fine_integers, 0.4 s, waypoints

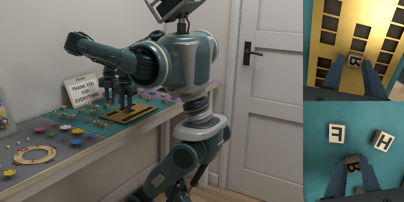R 493 -67 24, -1 -1 -100, -94 -35 1, 23. L 317 20 40, 0 -1 -100, -100 -1 0, 31. Base. Camera -713 1284 609, 54 -78 -31, -82 -57 0
49343,-6714,2357,25745,-17841,-13,2295,31720,2005,3996,22293,-22043,96,3097,0,0,0

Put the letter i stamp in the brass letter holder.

49341,-6718,2607,25862,-17707,2,1317,37311,6037,6662,24726,-17958,1657,2663,-54,-14,0
